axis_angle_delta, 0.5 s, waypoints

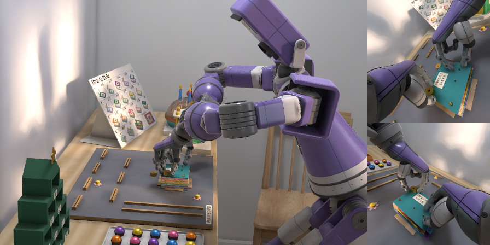R 435 19 76, -10 33 -94, 95 31 0, 14, tips 15 33 124, 23 61 125, 6 62 125, -10 41 66. L 475 112 76, -1 1 -100, -81 59 1, 23, tips 15 -28 124, 23 -66 125, 6 -66 125, -10 -40 66. Base. Camera 365 1854 763, 4 -96 -28, -100 -5 6

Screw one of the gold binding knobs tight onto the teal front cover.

right position: 0.0 0.0 -0.2; rotation: -0.16 0.98 -0.10 0.2; gripper: 1.5; thumb: 0.0 0.0 0.0; index: 0.0 0.0 0.0; middle: -0.1 0.1 0.1; ring: 0.0 0.0 0.0
left position: 0.2 0.1 0.0; rotation: -0.01 -0.02 1.00 34.0; gripper: 2.3; thumb: 0.0 0.0 0.0; index: 0.0 0.1 0.0; ring: 0.0 0.0 0.0
base: 0.0 0.0 0.0
